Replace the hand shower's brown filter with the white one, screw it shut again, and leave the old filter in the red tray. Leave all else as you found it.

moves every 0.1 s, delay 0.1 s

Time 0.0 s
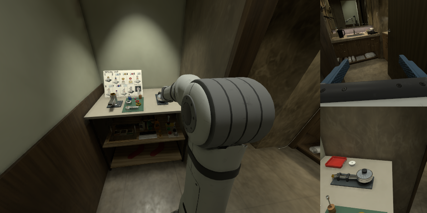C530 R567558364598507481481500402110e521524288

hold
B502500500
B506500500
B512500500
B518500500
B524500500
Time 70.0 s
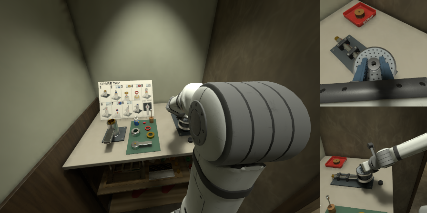C530 R544604400546566560579500439025e523524281

R500499500
hold
R500500500
R500503500
R500505500
R500505500
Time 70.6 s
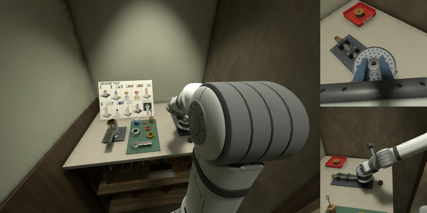C530 R544604400546566560579500439025e523524282

R500505500
R500505500
R501505500
R501505500
R500505500
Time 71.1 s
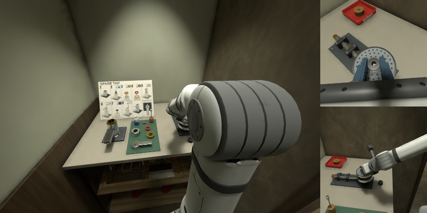C530 R544607400546566560579500439025e523524283

R500505500
R500505500
R500505500
R500505500
R500505500
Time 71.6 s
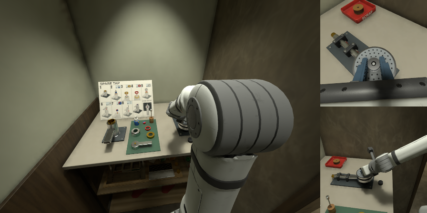C530 R544610400546566560579500439025e523524284

R500505500
R500505500
R500504500
hold
R500500500
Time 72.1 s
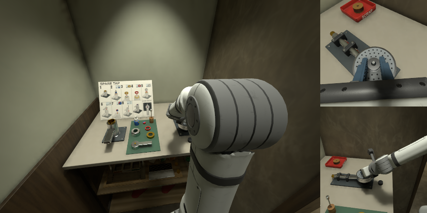C530 R544611400545566560579500439025e522524286

hold
hold
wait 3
R500500500500500500523
hold
hold
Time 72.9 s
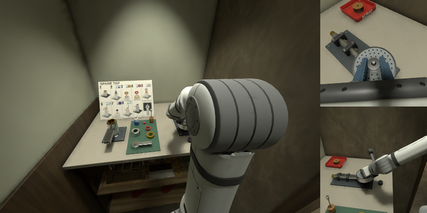C530 R544611400545566560579500439028e522524285

hold
hold
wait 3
R500495500
R500488499499500500500
R501481495496500502500
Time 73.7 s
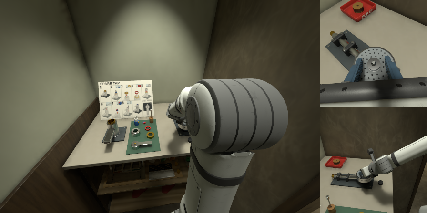C530 R544611400545566560579500439048e523524285

R501479491493499505500
R502486487489498508500
R501497483486498509500
R501507481485498510500
R501510480485497511500
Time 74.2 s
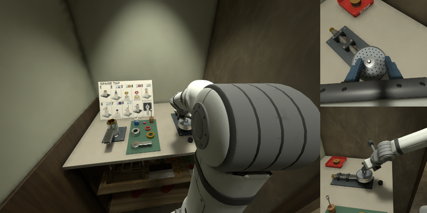C530 R545604395538578550580499441048e523524279

R502511481485497511500
R501511481485497511500
R501511480484497511500
R502510480484497510500
R502510480485498510500
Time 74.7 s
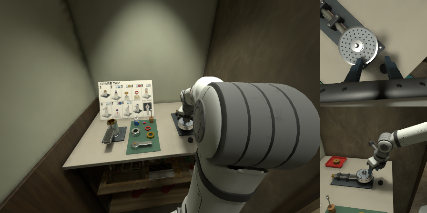C530 R546609384519594528584499445048e524524281

R501511481485498510500
R501515481486498510500
R501518484488498508500
R501517490492499505500
R501514495
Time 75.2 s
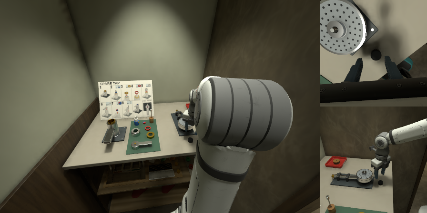C530 R547617375502600503586500449048e526524288

R500509498499500501500
R500503499
hold
hold
R500505500500500500497
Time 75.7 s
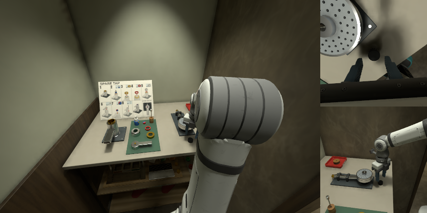C530 R547621373500600500586500449048e527525290

R500512499500500500497
R501520499
R501523499
R500520499
R500513500
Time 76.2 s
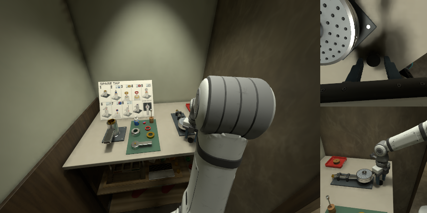C530 R547629373500600500586500449045e528525293

R500506500
hold
hold
R500499500500500500460
R500500500500500500460
R500500500500500500460
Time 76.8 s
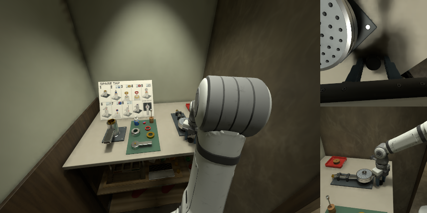C530 R547631373500600500586500449045e528526295

R500500500500500500460
R500500500500500500466
hold
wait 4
R500493500
R500485501
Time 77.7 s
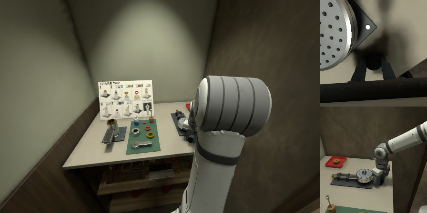C530 R547631373500600500586500449030e528526295

R500472504500499500500
R499462509
R497456519500497500500
R496456529500496500500
R495460538500495500500
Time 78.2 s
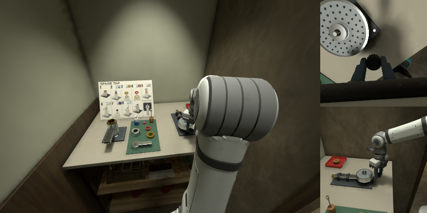C530 R547614379500600500587500451030e527525292

R494466542500495500500
R494483540500495500500
R496499534500496500500
R498510520
R499513508
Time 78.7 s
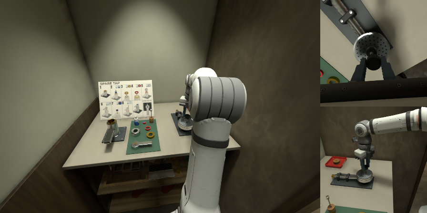C530 R544604398500600499591500458030e529529306

R499509500
hold
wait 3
R500500500
R500501500
hold
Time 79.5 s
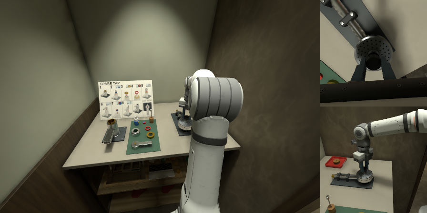C530 R544607398500600500591500458030e529530308

R500501500
R500501500
hold
R500501500
R500501500500503500500
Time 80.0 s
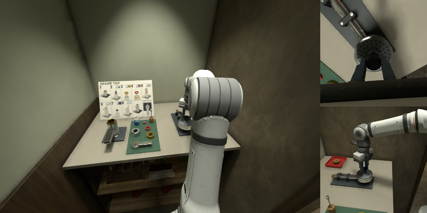C530 R544607398500600500591500458030e529530308

R500501500500519500500
R501501500500536500500
R501501500500546499500
R500500500499548499500
R499500500499547500500
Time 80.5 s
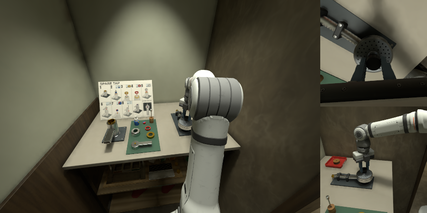C530 R544608398500600500565500424030e529530309

R500501500500547500500
R500501500500548499500
R500501500499548499500
R500501500499548500500
R500500500499548500500
